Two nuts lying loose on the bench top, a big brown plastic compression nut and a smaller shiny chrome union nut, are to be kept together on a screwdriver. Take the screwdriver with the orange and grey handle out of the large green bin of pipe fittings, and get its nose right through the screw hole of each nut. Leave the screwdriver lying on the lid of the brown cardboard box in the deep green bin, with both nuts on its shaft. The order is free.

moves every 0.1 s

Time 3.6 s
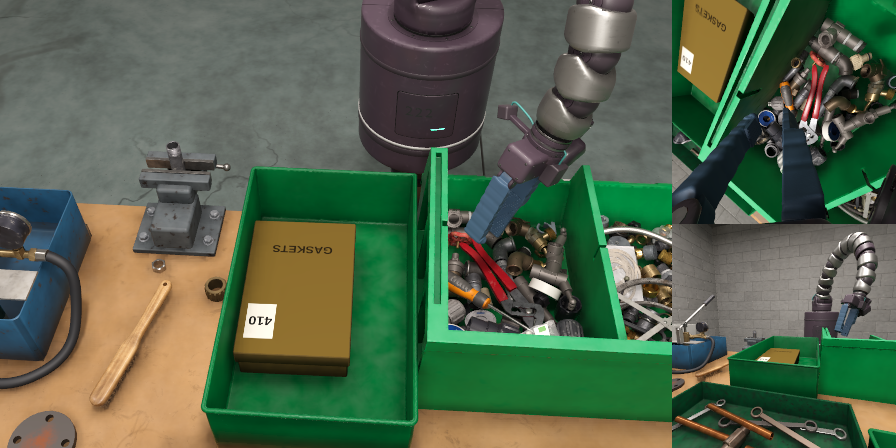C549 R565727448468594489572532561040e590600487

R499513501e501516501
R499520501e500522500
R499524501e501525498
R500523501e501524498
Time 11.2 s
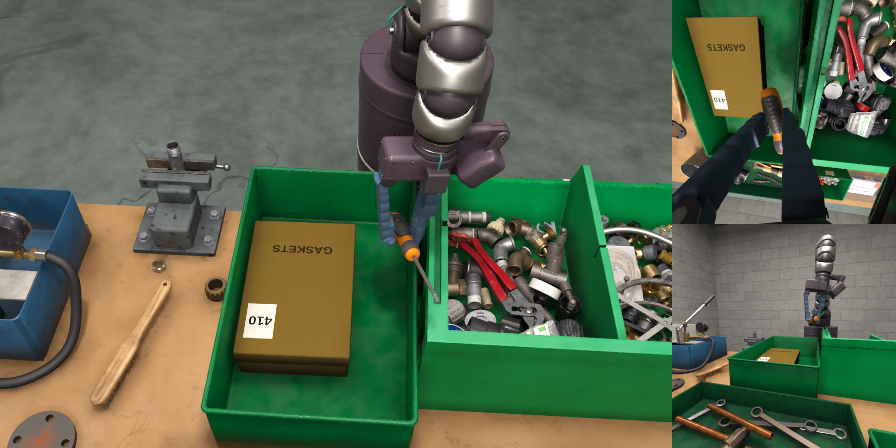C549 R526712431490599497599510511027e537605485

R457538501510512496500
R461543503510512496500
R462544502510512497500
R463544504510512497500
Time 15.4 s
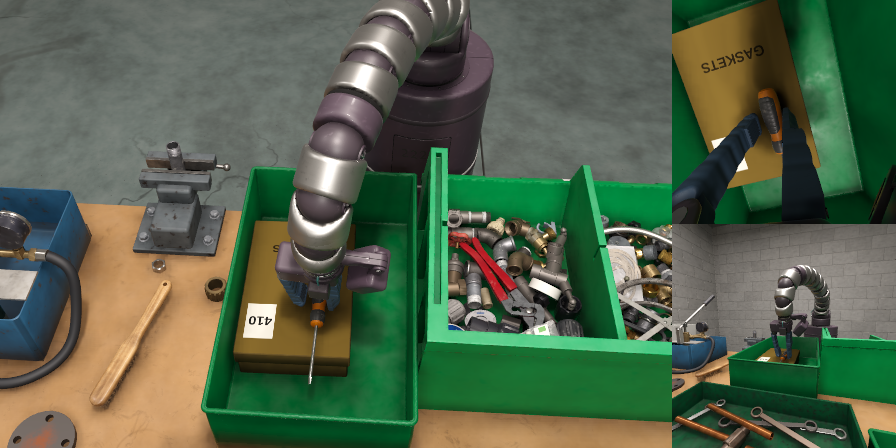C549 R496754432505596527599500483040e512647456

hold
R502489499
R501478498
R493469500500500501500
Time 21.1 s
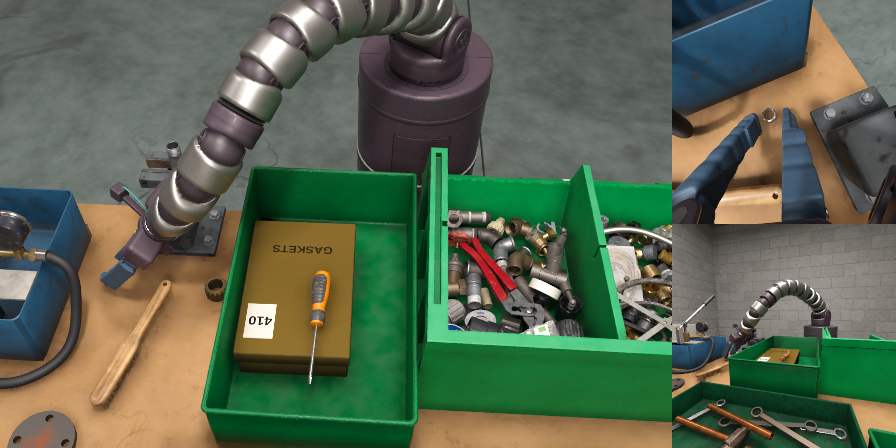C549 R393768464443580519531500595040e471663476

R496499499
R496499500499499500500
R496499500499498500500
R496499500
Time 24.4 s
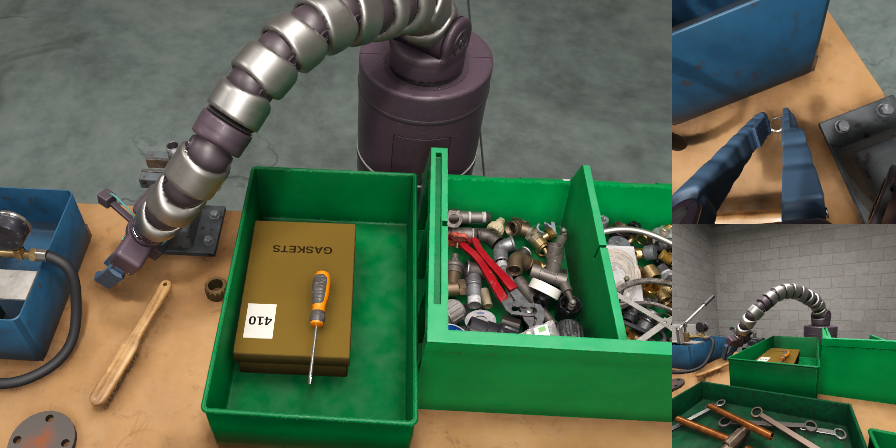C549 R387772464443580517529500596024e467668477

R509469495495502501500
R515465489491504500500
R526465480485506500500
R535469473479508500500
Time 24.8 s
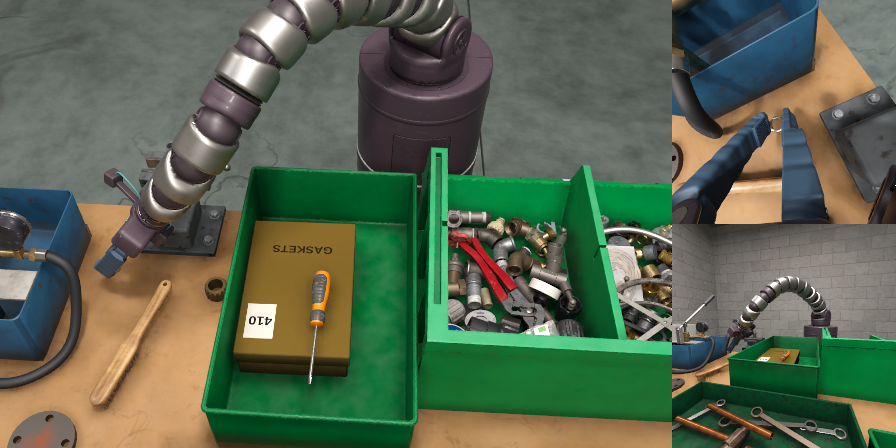C549 R393759459441580509534514593024e472654480

R542472468475509498500
R542473467474509496500
R542474466474508495500
R543473466474508494500
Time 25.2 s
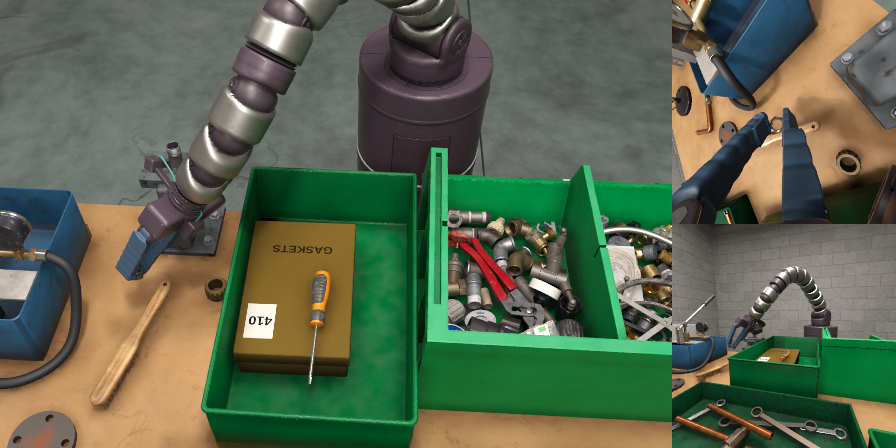C549 R410747445442580486546546576024e485640483

R543473467474508492500
R543473467475508491500
R543473467478508489500
R543473467481507488500
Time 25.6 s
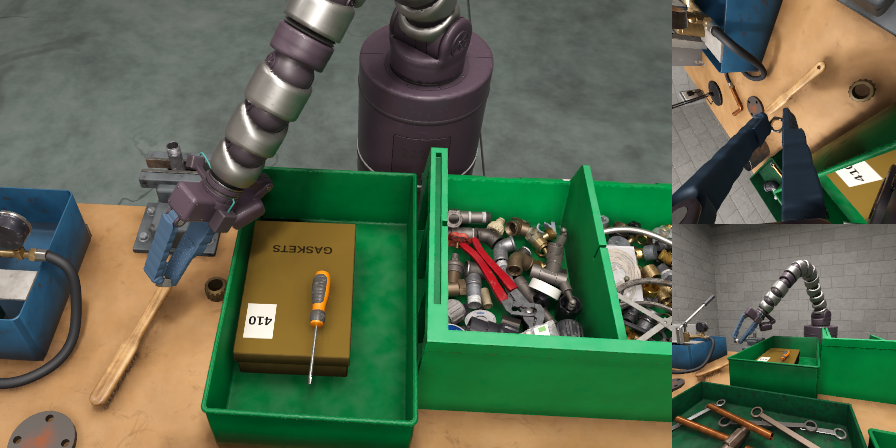C549 R428736430447577465560563549024e499631484

R543474467486506486500
R545477467490506484500e495481509
R547487468491506483500
R549497468490507483500
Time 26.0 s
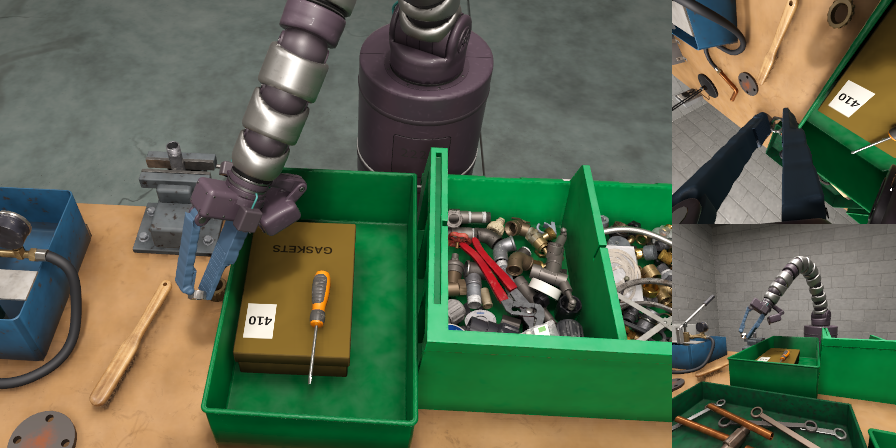C549 R447728416461581456578555531024e500623487

R549508471489508483500
R549515471488509482500
R548518472488509482500
R548519471487509481500
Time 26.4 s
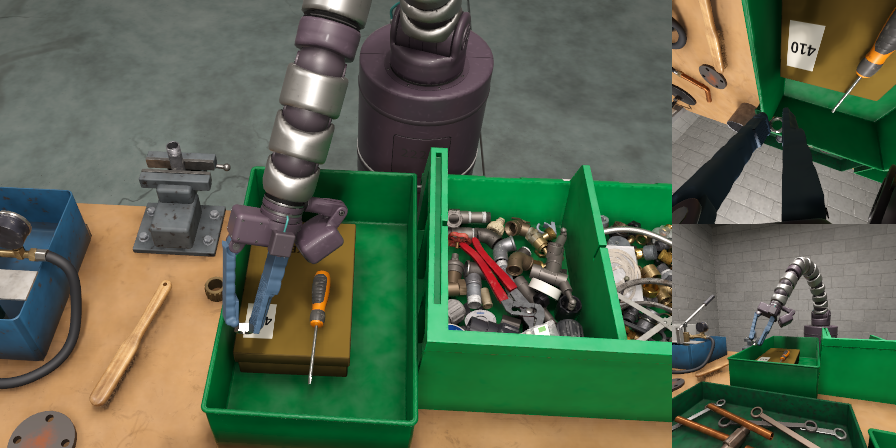C549 R467734402474581448592537511024e503627482

R548519472488509481500
R547519473489508480500
R544519476491507482500
R537520480492506484500
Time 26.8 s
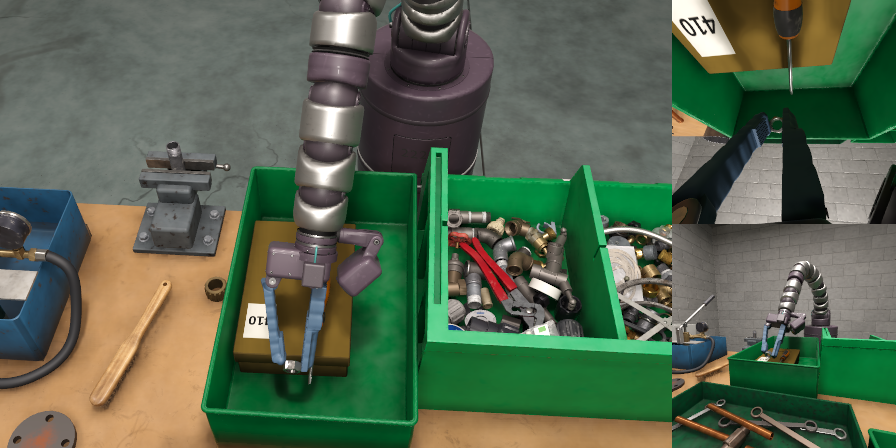C549 R487743390488578438599511495024e504637477

R523518487494504490500
R510516495497501495500
R504510501
R502503502500500500500
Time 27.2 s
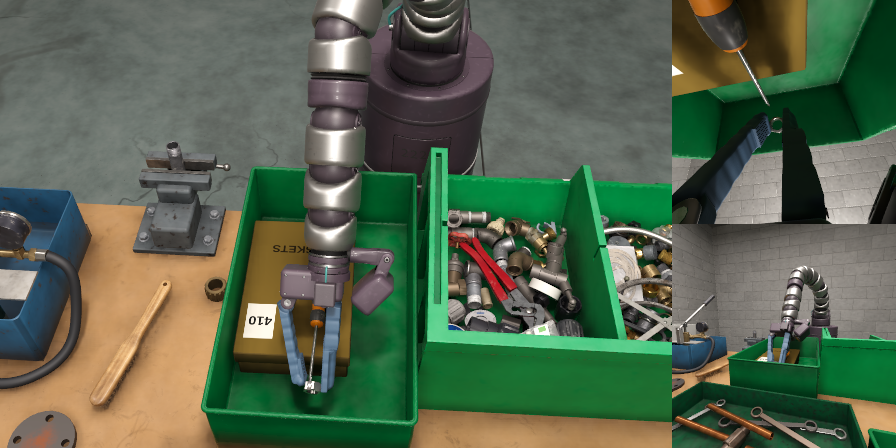C549 R493750386494575435600500491024e502645476

hold
hold
hold
R499505500
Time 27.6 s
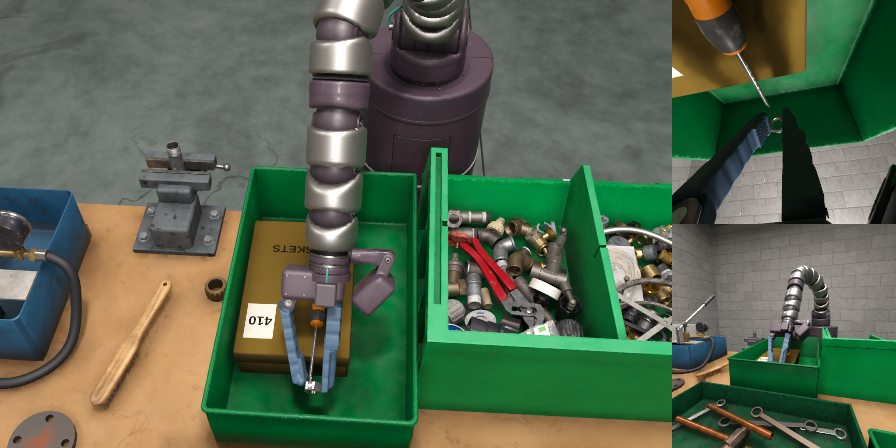C549 R493750387494576435600500491024e502645476

R497512499
R496514500499501500500
R496511501
R497507505
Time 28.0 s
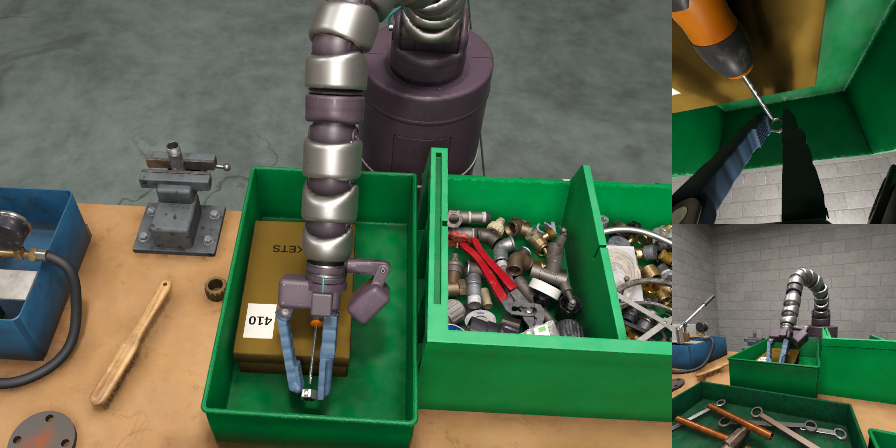C549 R492756386493575435600500490024e500650475

R500503509
R501499512
R502498513
R502496512
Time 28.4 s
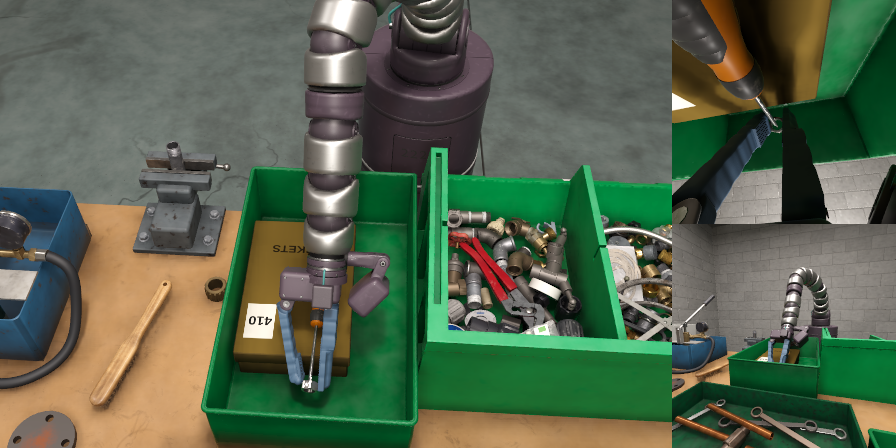C549 R492757391493575434599501490024e500649476

R502495512501499499500
R502492514503499499500
R502490515505500499500
R502490515506500499500
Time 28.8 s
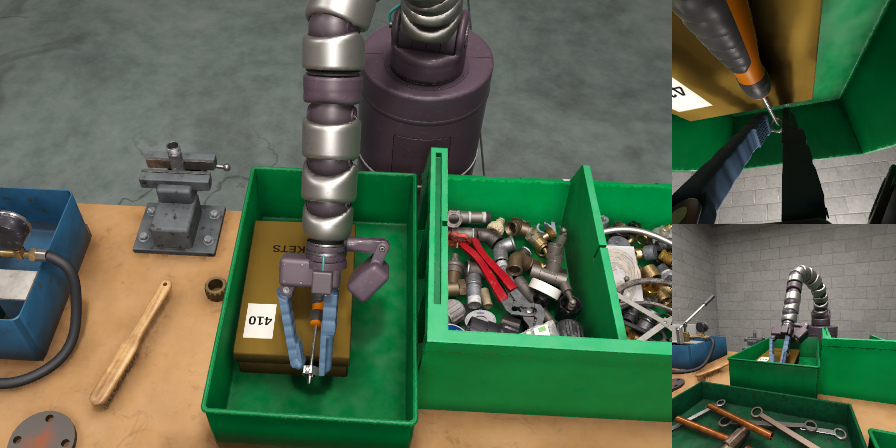C549 R492754397494578438600500490024e499644479

R503491516507500500500
R503493518508500500500
R503495521509500499500
R502498521508500499500
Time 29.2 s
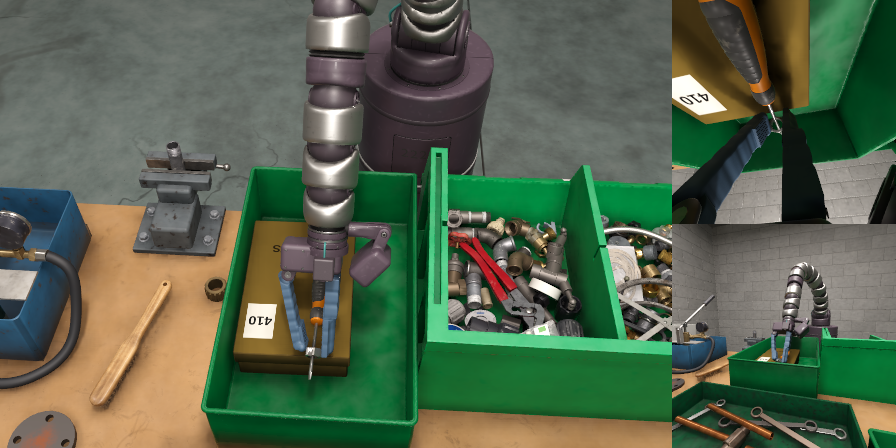C549 R493752405495585447600500490024e501638481

R502500518506500500500
R502502514504500500500
R501501510502500500500
R501500506
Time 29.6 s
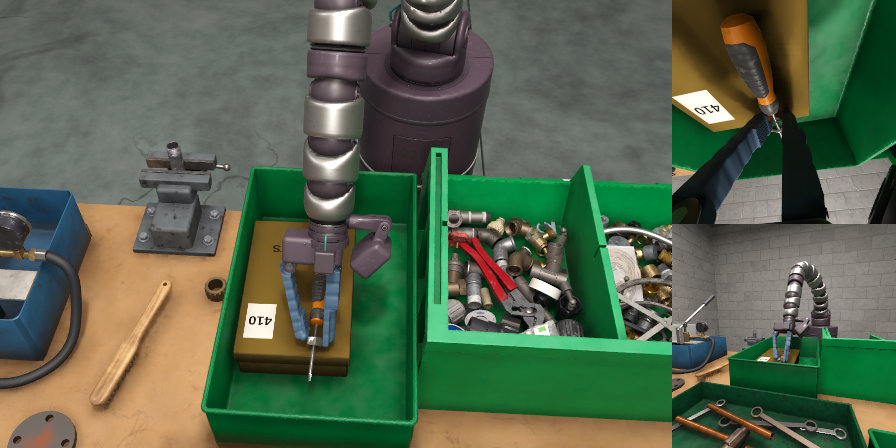C549 R493754411495587451600500490024e502636482

hold
hold
R500498500
R500498500500500500500
hold
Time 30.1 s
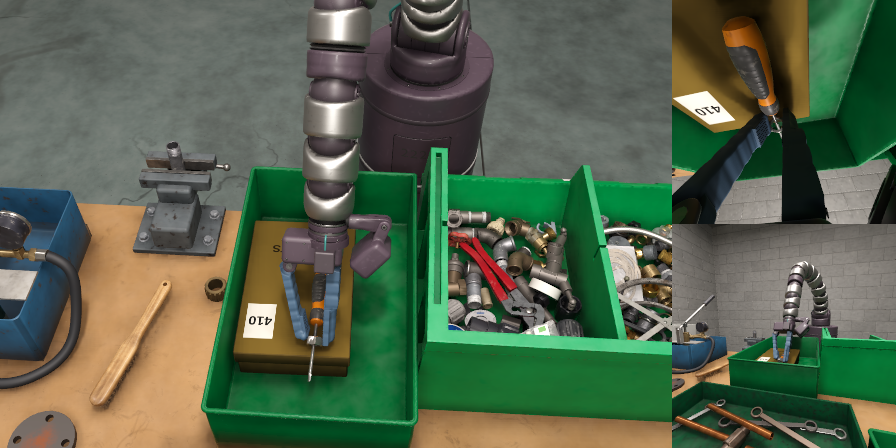C549 R493754411495587451600500490024e502636483

R501498501500500500533
hold
hold
hold
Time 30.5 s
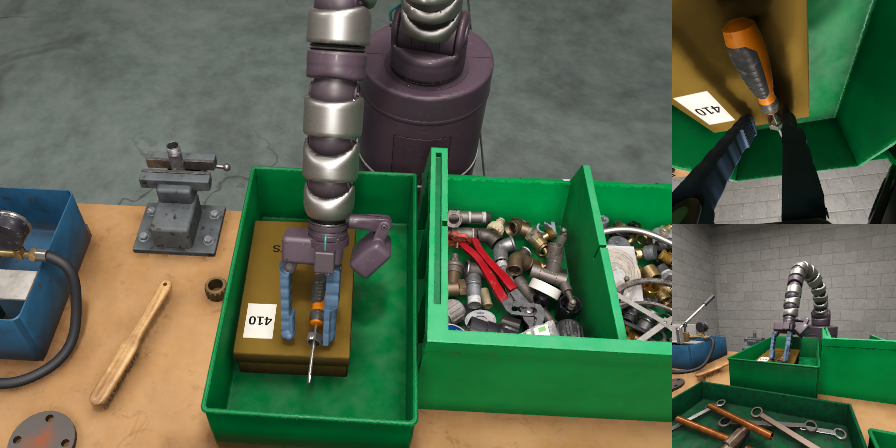C549 R493754411495587452600500490057e502636483

hold
hold
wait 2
R502489504
R502478507500501500500
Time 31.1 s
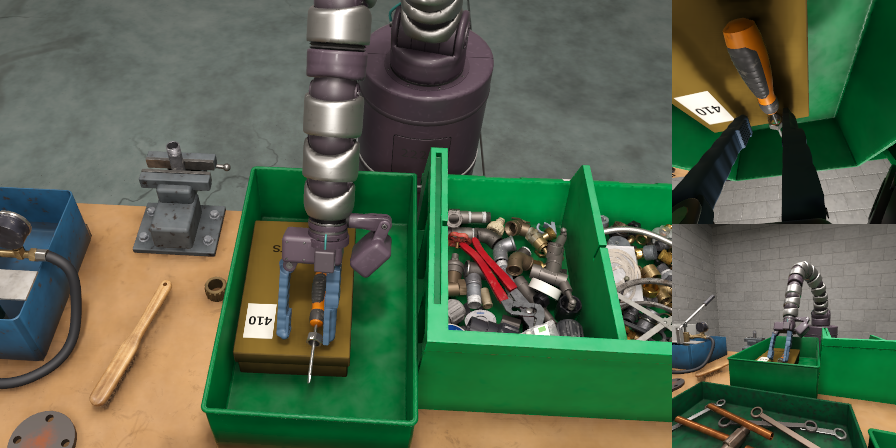C549 R494752411495587452600500490057e502635483

R497468509500502498500
R490463509500504495500
R478460510501508492500e480480525
R467460508502511489500e474485524
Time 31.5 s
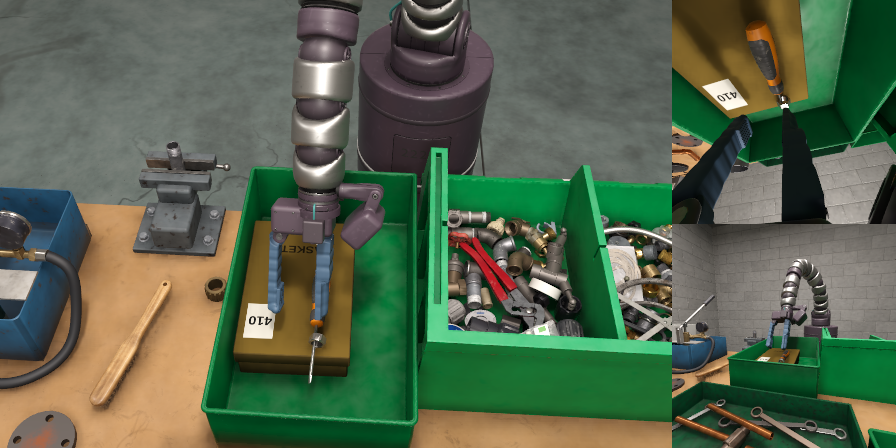C549 R489738415497587452598494483057e498625493

R458464511502516484500e466492524
R453471514503520481500
R451480518504523478500
R452489522505525477500
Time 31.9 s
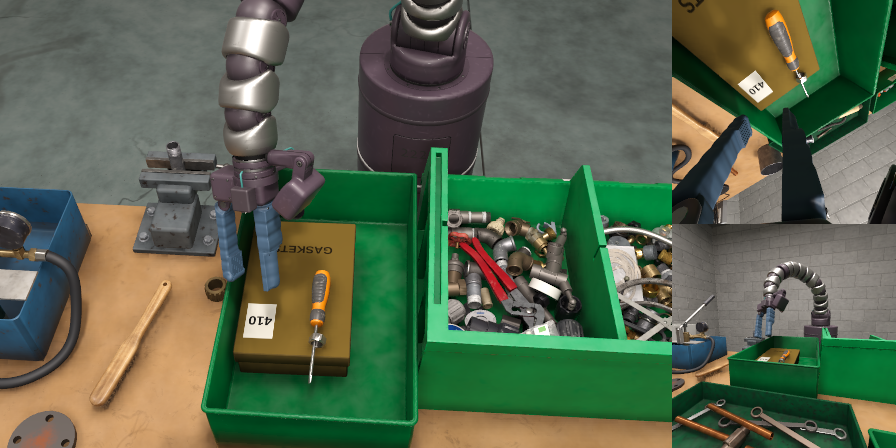C549 R469725420509588454585469457057e483625503

R453497524507527477500
R457503523510527477500e473519490
R465508521511526477500
R471515519512525478500e475532482
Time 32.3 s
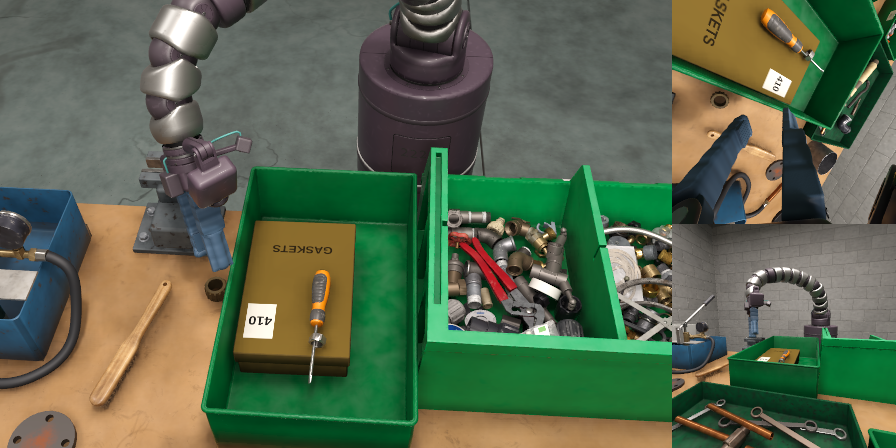C549 R451726430523588458546452425057e470633502

R477522518513525478500e473536485
R484528517513525478500e470540487
R490533516514524479500e471542491
R494535515515524479500e469543495
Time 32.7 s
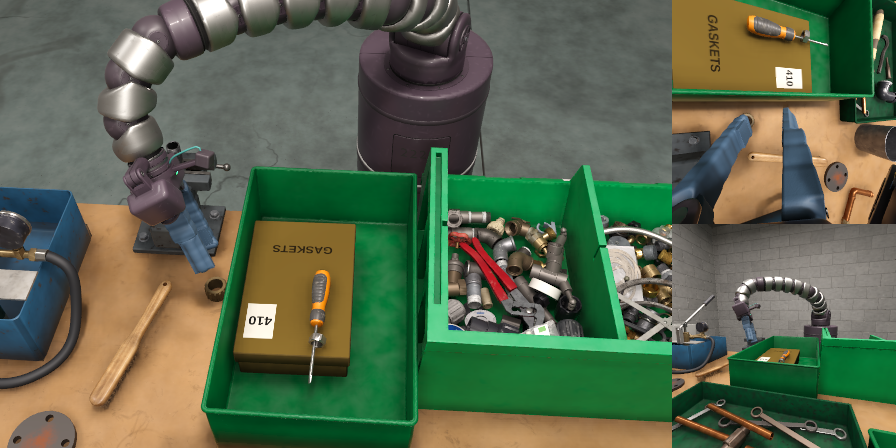C549 R443738437537586465500462407057e458649496

R494536514516524480500e467546497
R496537514517522481500e469550500
R496536512515518484500e472551504
R498534510512514488500e476549506
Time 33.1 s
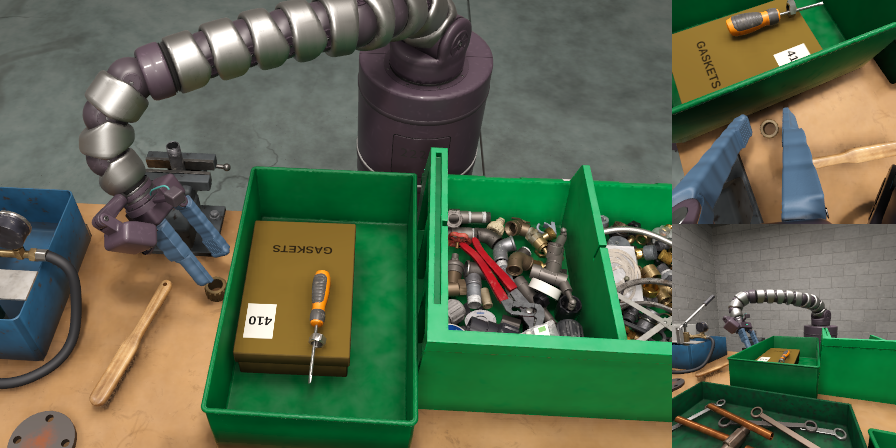C549 R440755442551582472462492408057e445670496

R500527506506509493500e485535507
R501518502502504497500e490521507
R501506501500501500500e494506504
R500502501e498503502
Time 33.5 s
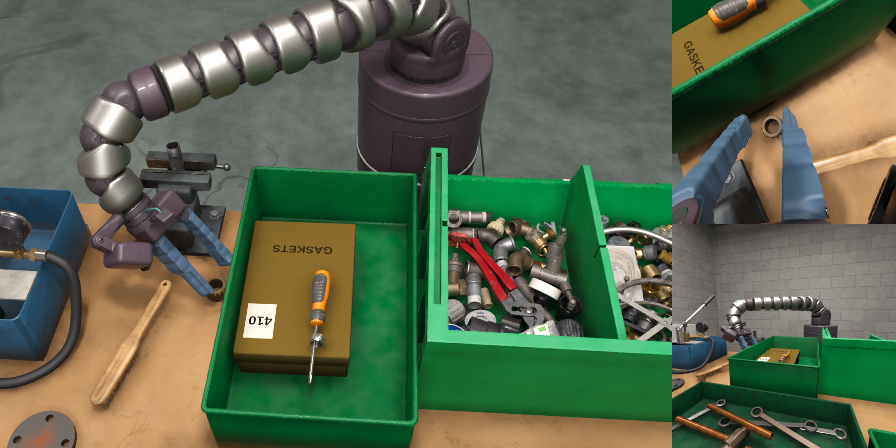C549 R440764444554580473455501411057e440680498

Re499502501
hold
R501498501
hold
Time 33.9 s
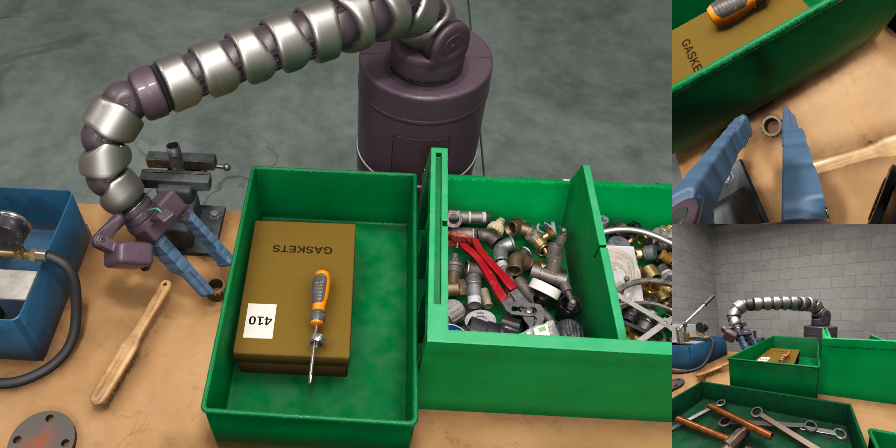C549 R440764444554580473455500411057e440680498

hold
hold
R501499500
R500501500
R500502501
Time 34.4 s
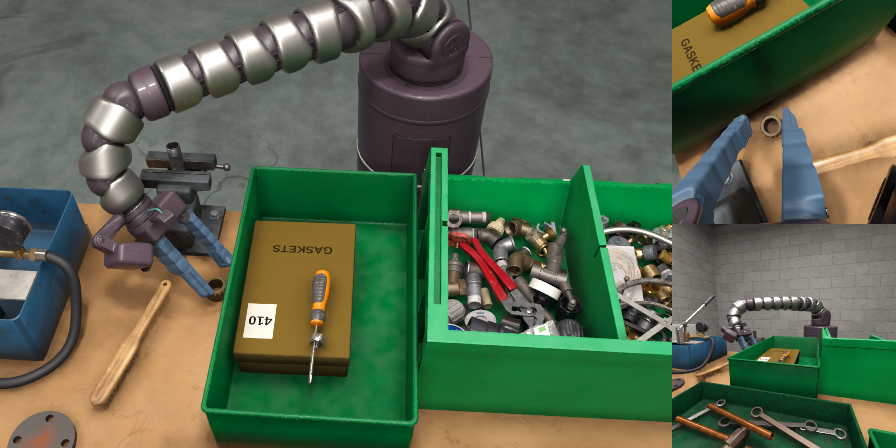C549 R440764444554580473455500411057e440680498

R500503501
R500502501
R500502501
R501502501
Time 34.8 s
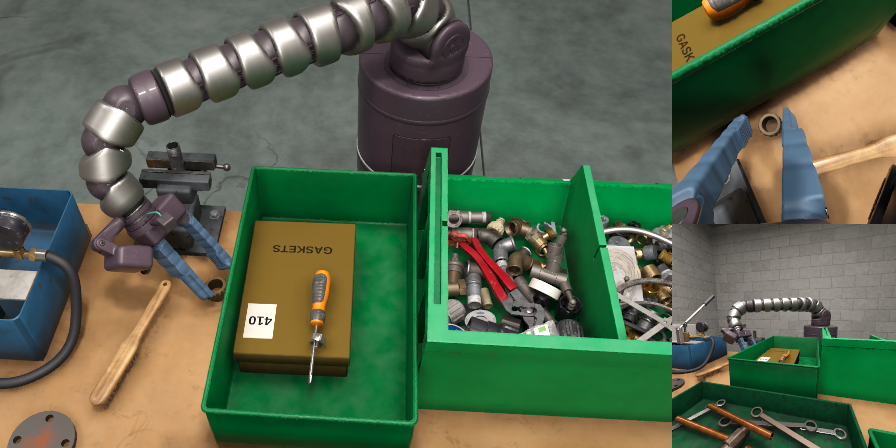C549 R439766444554580473455500411057e440683498

R501503501
R501504501
R501504501
R501503501
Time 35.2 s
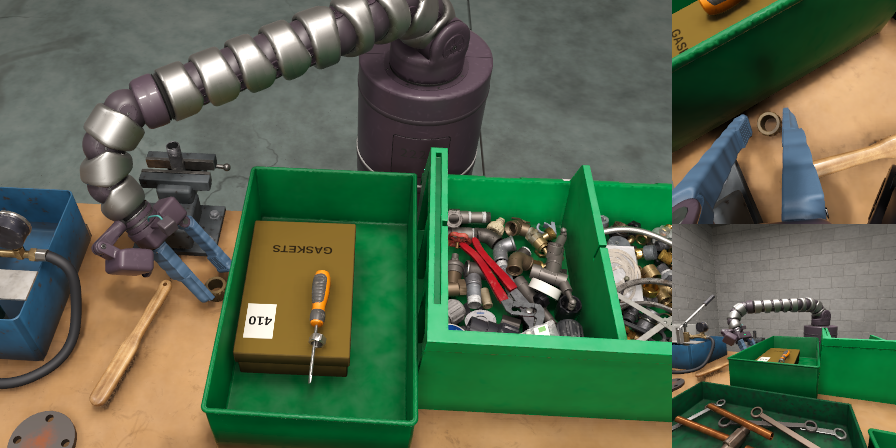C549 R439769444554580473455500411057e439685498

R501503501
R501504501
R501504501
R501504501
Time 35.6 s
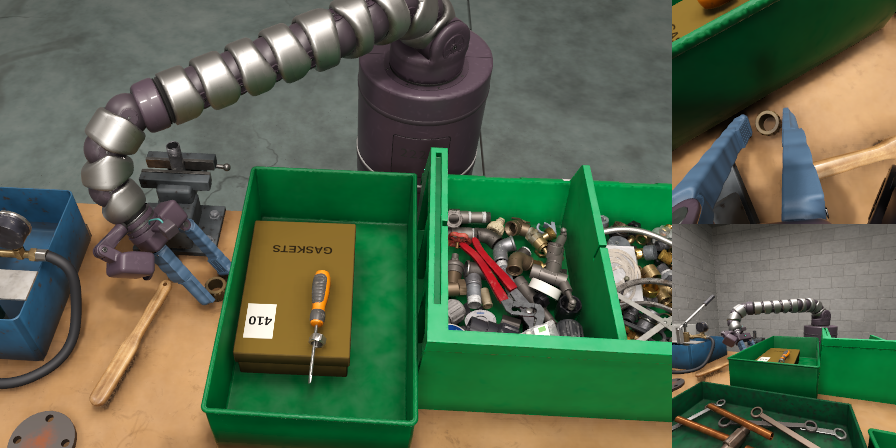C549 R439771444554580473455500411057e439687498

R501504501
R501502501
hold
R501498500
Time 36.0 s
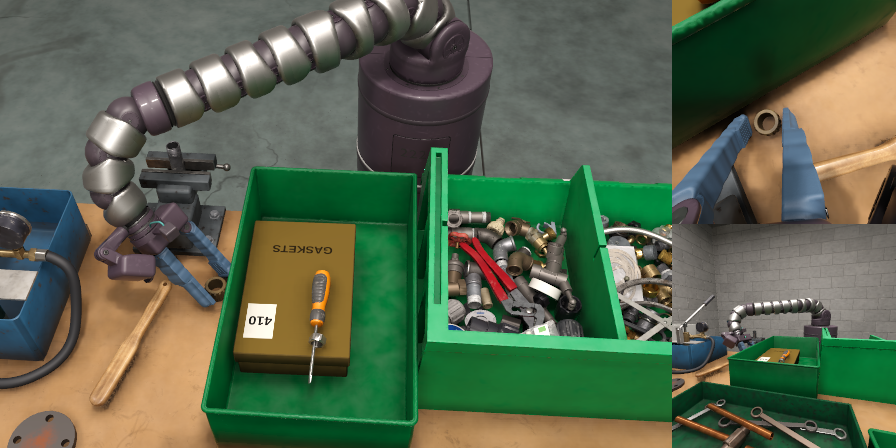C549 R439773444554580473455500411057e439688498

hold
hold
R501498501499500500479
hold
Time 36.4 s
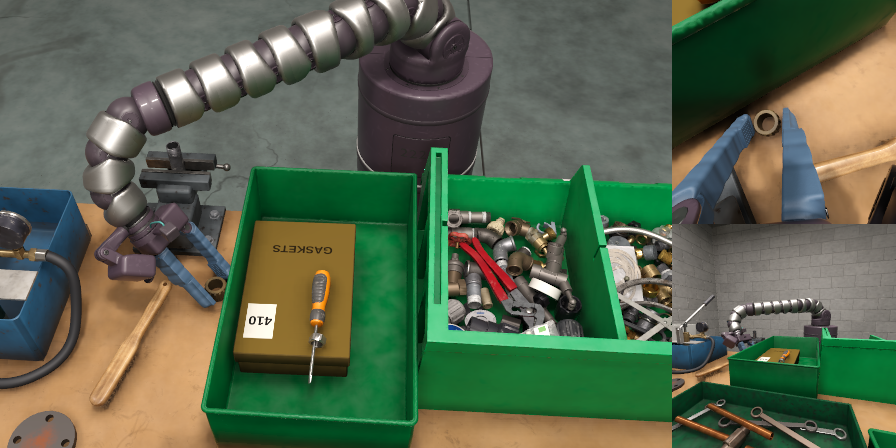C549 R439773444554580472455500411045e439688498

hold
hold
hold
R501499501500500500493
R501499501500500500504
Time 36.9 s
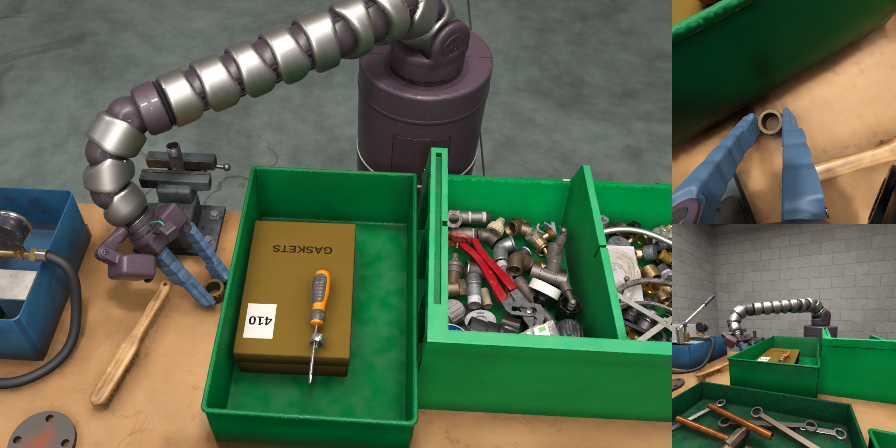C549 R439773444554580472455500411042e439688498

hold
hold
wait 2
R501489501
R501479500499500501500
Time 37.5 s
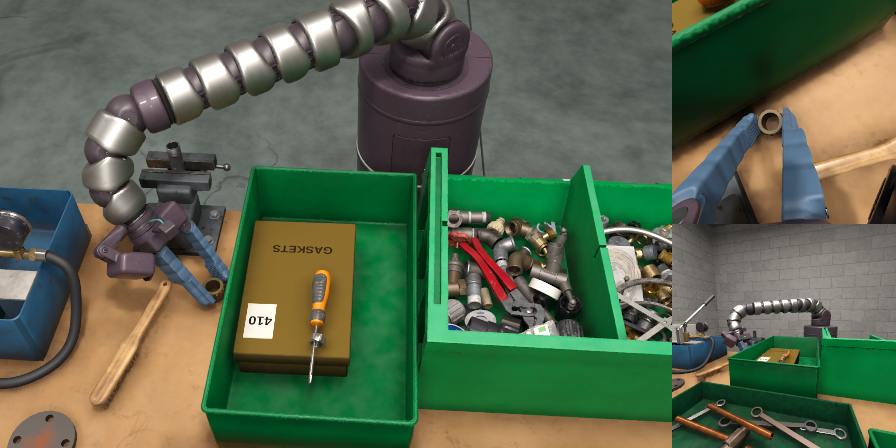C549 R439770444554580472455499411042e439687499

R501468498497500503500
R499461494494499505500
R498456490490497507500e511456503
R497453484486496510500e515453505
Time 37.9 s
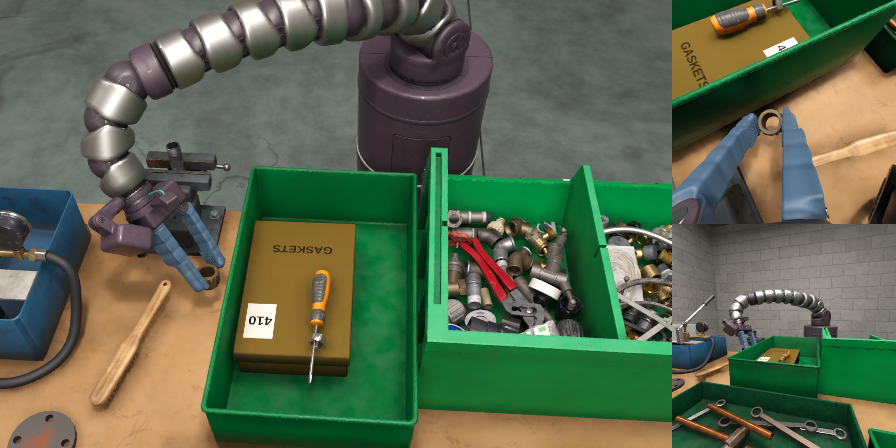C549 R438754440547580463458484411042e443668500

R498452481484496513500
R498454480483496515500
R502455477483493518500
R507455474484490520500
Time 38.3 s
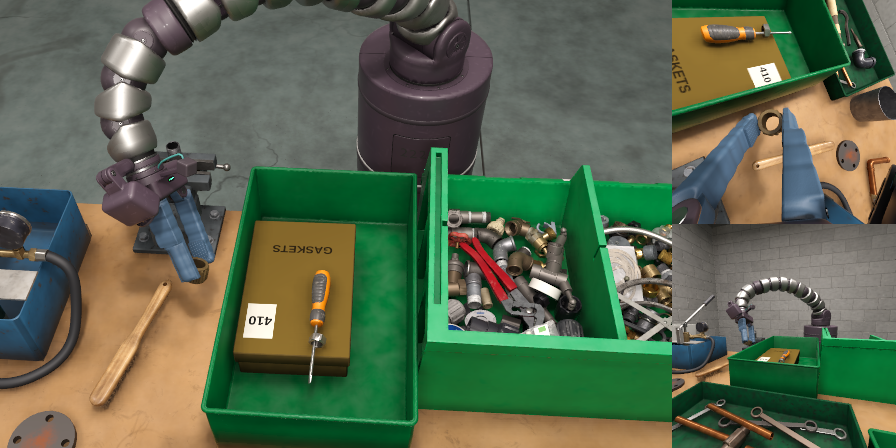C549 R438737431534578448470457415042e451646505

R517460470485486522500
R525470466487482523500
R534481465491478523500
R540489465494476522500
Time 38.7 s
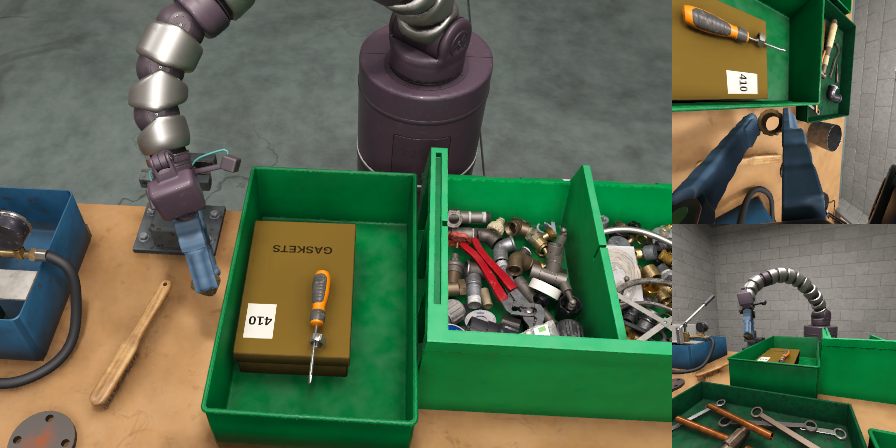C549 R450724415523578441517437424042e465633501

R542498466494476523500
R542504468494476524500
R541509471493477525500
R540514473492479525500
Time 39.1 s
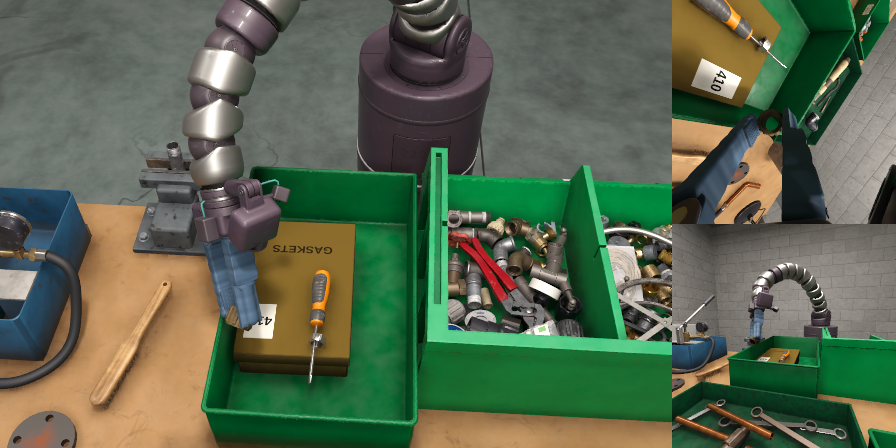C549 R468727400515579441563446445042e479630489

R538518475492480526500
R537522478493481526500
R537523478494482527500
R537524478495483527500
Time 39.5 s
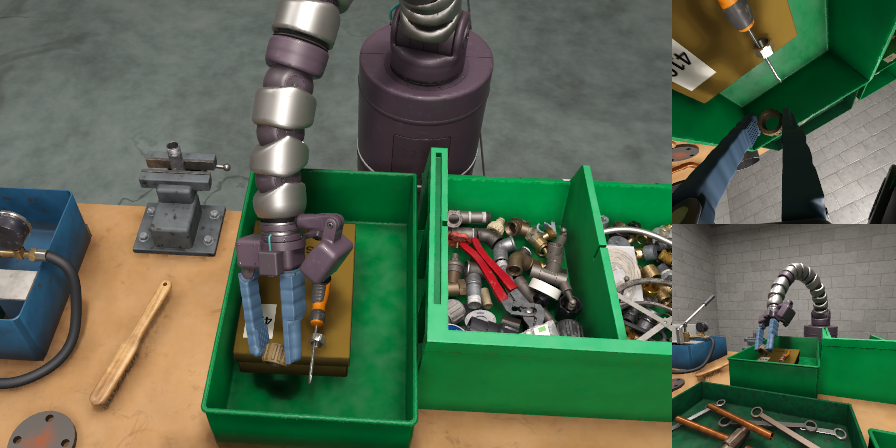C549 R481736391505577436590468469042e492635483

R535523479496484526500
R531524483497487523500
R520522490498492515500
R508518496499497507500
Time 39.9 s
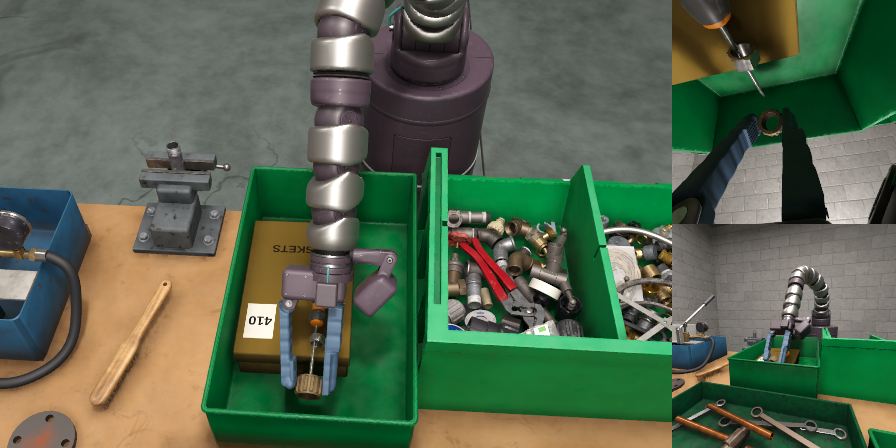C549 R494747383493574433599500490042e502644476

R501511500
R500503501
R500498501500500500500
R500498501
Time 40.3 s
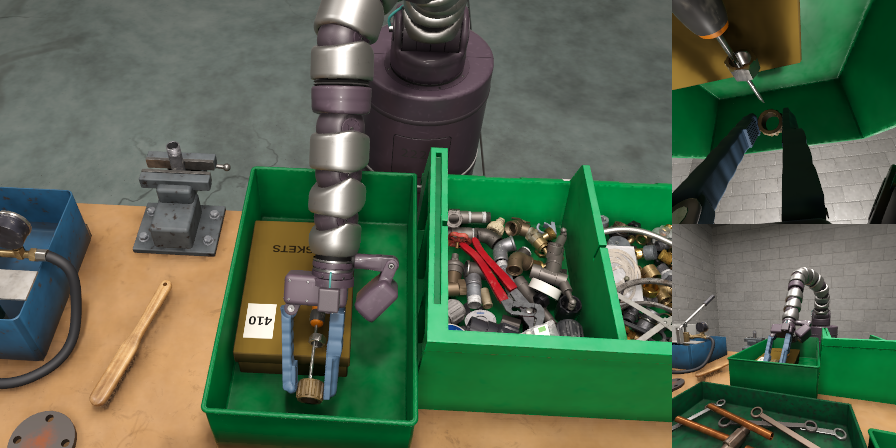C549 R494749383493573433600500490042e502647476

hold
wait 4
R500497501
hold
hold
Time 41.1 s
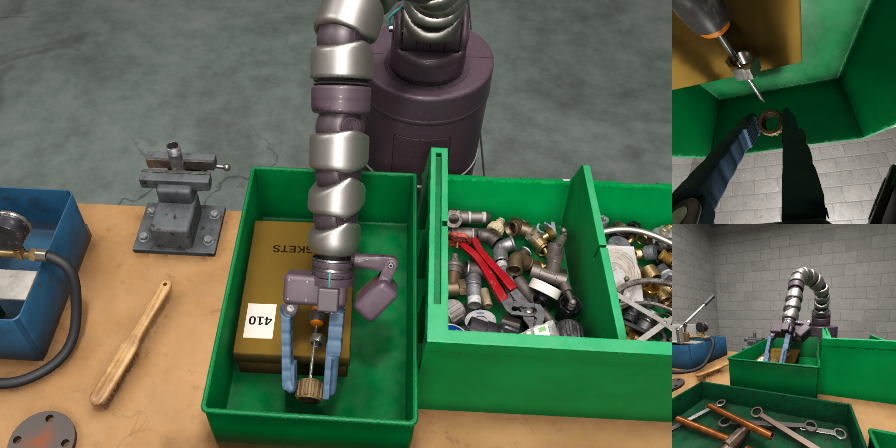C549 R494749383493573433599500490042e502647476

hold
R500505499
R498512499
R497515500499500500500
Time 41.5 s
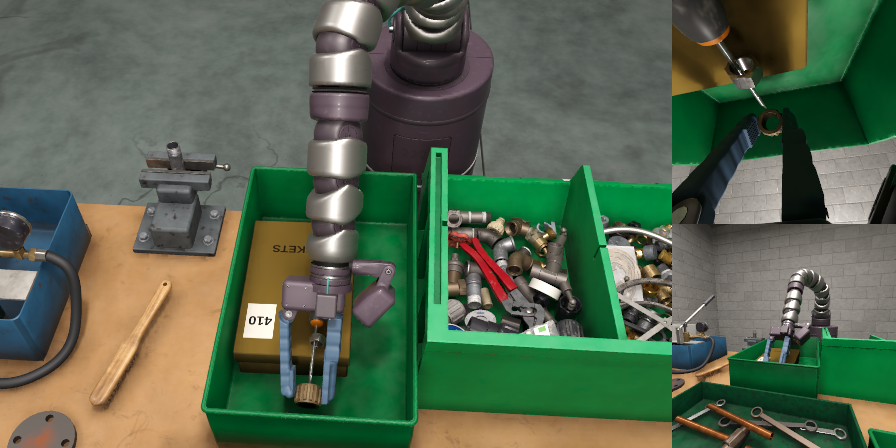C549 R493752382493574433600500490042e502650475

R498513503
R500508508
R501502511
R502499512
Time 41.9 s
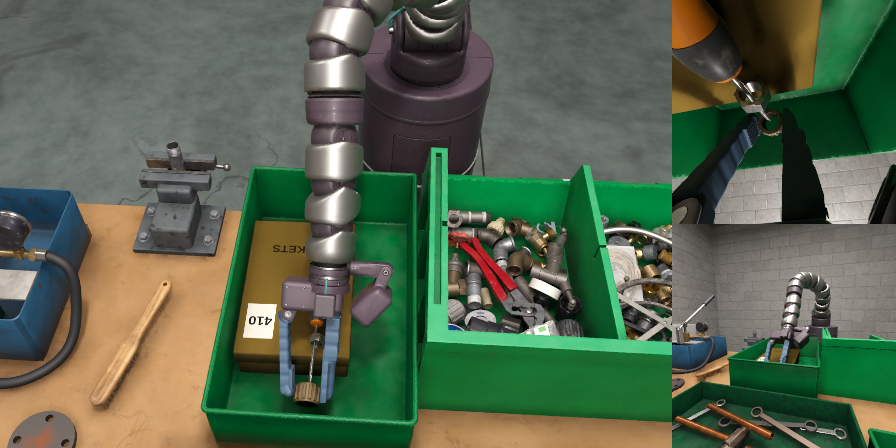C549 R493757386493573432600500490042e499655478

R501498512
R501497512
R502497513
R502498513
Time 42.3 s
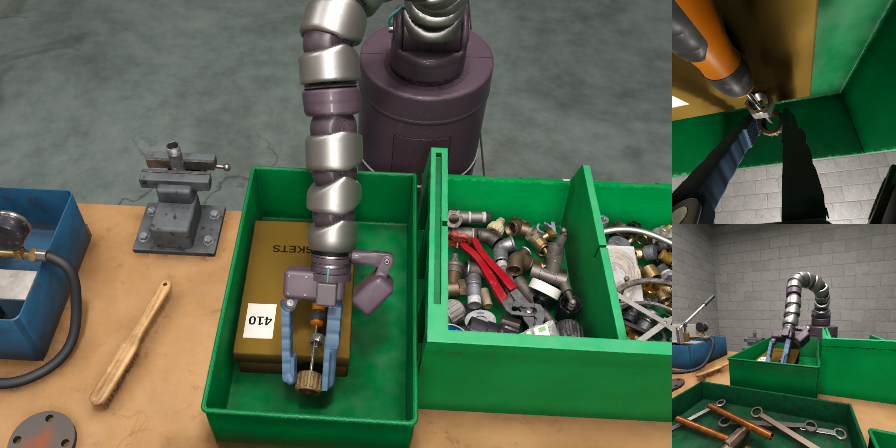C549 R494756391493573432600500490042e497654482

R501497513
R500494513
R502492514
R503490515
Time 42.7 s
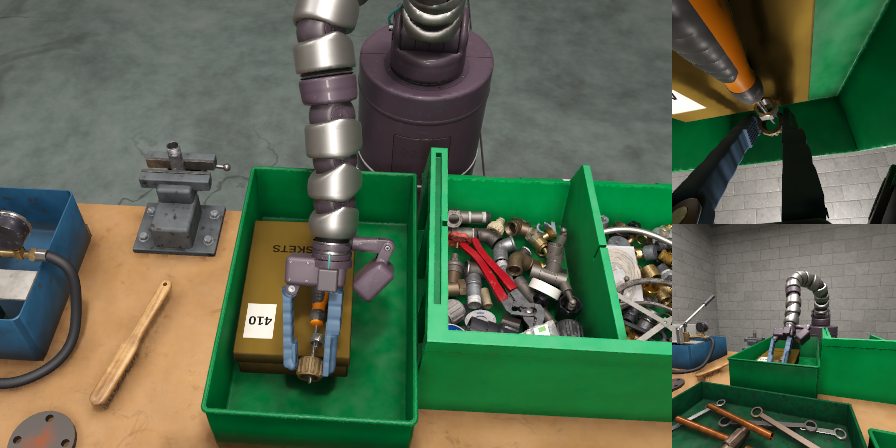C549 R494754396493573432600500490042e494651487

R502488515e493492515
R501489515e494494515
R502492518
R502495521
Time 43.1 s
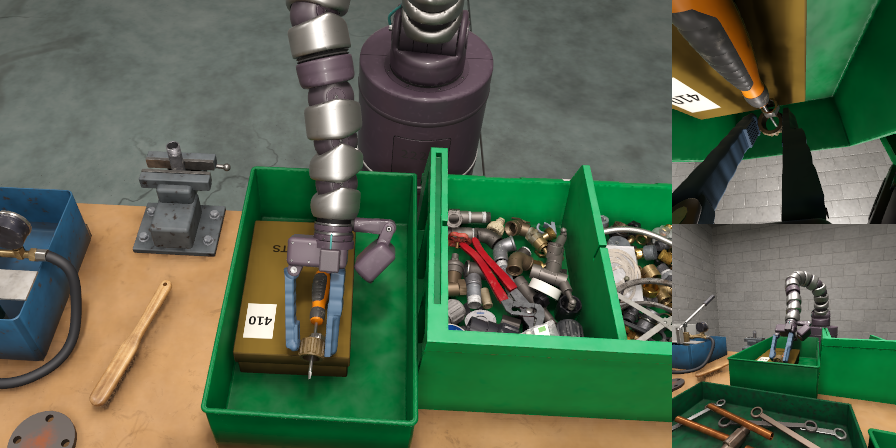C549 R495750404493573432599500490042e491649494

R502496523
R503499525
R502500525
R502500524
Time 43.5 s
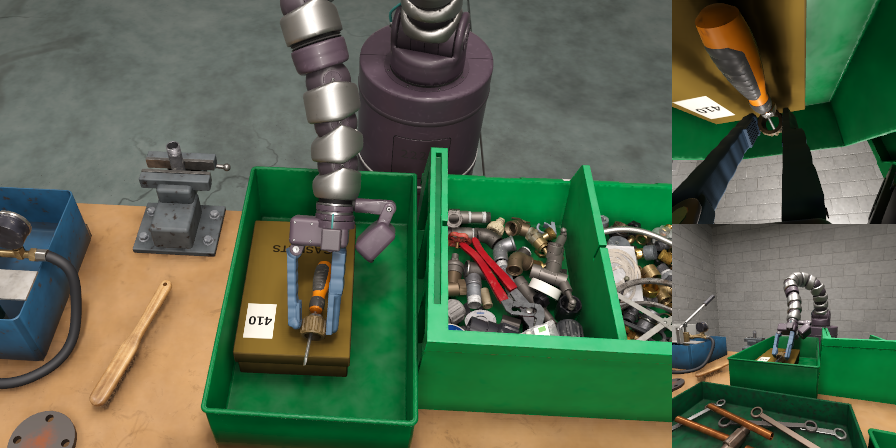C549 R495750414493572431599500490042e487649503

R503500524
R502500522
R502500519e492504515
R501500514e494503511
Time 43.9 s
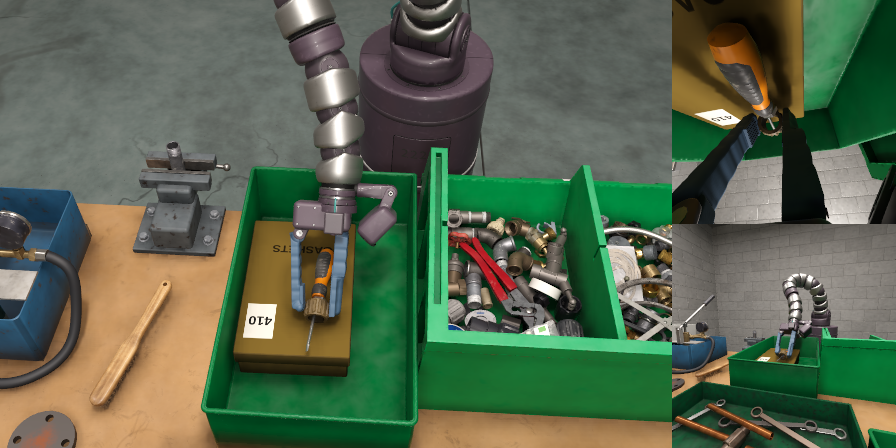C549 R496750422493572431599500490042e484650512

R501501511
hold
hold
hold
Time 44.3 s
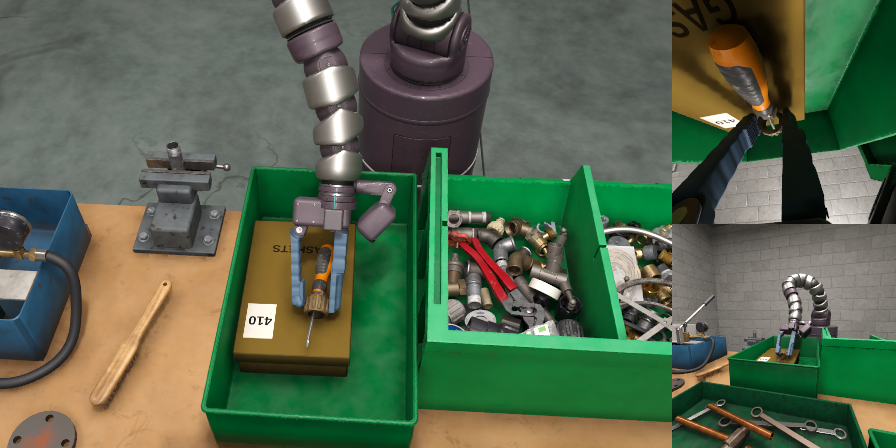C549 R496751424493573432600500490042e483651513

hold
hold
R502499501
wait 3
R501498501500500500515
